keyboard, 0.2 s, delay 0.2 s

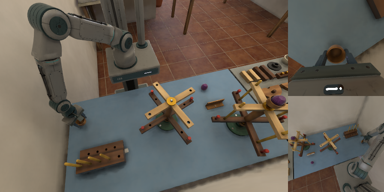R -432 745 297, -1 100 0, -41 -1 -91, 56. Base. Camera 799, -4 84 54, 100 5 0

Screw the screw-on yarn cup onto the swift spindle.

> d37 r21 w4 q8 x10
